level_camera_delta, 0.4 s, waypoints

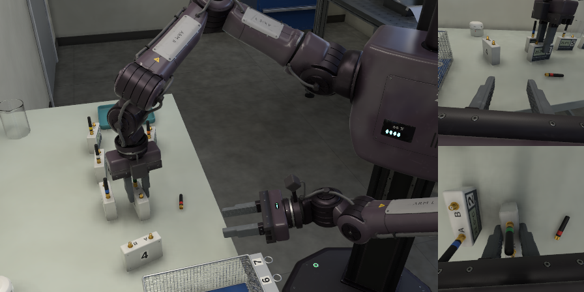R -179 647 758, 1 100 0, 90 -1 43, 24. L 27 643 665, -98 21 -1, -1 0 100, 50. Camera 692, 1 56 83, 100 -1 0

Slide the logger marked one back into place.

R500501500500499500518 L500500501
